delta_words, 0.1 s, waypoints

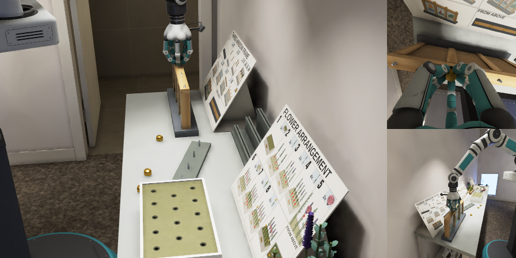R -71 583 1750, 0 100 0, -59 0 -81, 21, tips 0 -19 147, 17 -6 147, 10 14 147, -11 15 146, -18 -6 147. Base. Camera 784, -1 45 89, 100 2 0

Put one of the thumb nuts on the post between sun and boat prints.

R up 1 ccw 6 open 1t500500499i501500500m500501500r500500499l501499500 B500500500
